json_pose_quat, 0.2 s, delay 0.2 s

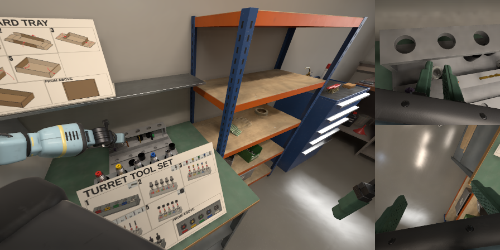R 319 -279 303, 0 1 -100, 17 99 1, 110. L 525 593 78, 62 30 -72, 44 -90 0, 18. Base. Camera 115 30 604, 76 28 -58, 34 -94 0
{"right": {"position": [0.319, -0.279, 0.303], "rotation": [0.002, -0.085, -0.996, -0.005], "gripper": 0.110}, "left": {"position": [0.525, 0.593, 0.078], "rotation": [0.082, -0.904, -0.211, -0.364], "gripper": 0.018}, "base": [0.000, 0.000, 0.000]}

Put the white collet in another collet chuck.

{"right": {"position": [0.319, -0.280, 0.303]}, "left": {"position": [0.503, 0.560, 0.123], "rotation": [0.079, -0.916, -0.240, -0.311], "gripper": 0.000}}
